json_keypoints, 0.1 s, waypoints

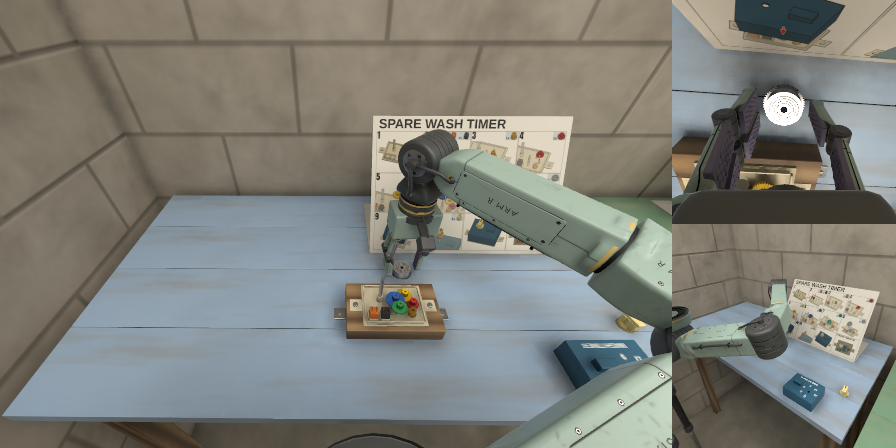R 654 33 29, 0 0 -100, 40 -91 0, 50. Base. Camera 235 29 478, 71 26 -65, 35 -94 0
{"arm": {"points": [654.4, 32.4, 149.1, 640.0, 64.7, 29.1, 668.5, 0.3, 29.1]}, "base": [0.0, 0.0, 0.000]}

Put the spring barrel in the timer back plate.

{"arm": {"points": [654.2, 32.6, 149.4, 643.6, 56.4, 29.4, 665.1, 8.6, 29.5]}, "base": [0.3, 0.2, 0.000]}
